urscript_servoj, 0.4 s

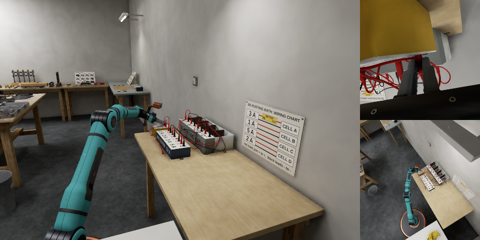R joints -49 40 63 -68 76 98, 866 622 89, 78 -47 -41, 52 85 0, 10. Camera 76 -890 619, 51 81 -28, 85 -53 1
servoj([-0.8554, 0.6943, 1.1028, -1.1823, 1.3264, 1.7151])
rq_move(231)

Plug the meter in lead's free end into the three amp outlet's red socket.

servoj([-0.8839, 0.6749, 1.0955, -1.1571, 1.3498, 1.6699])
rq_move(199)
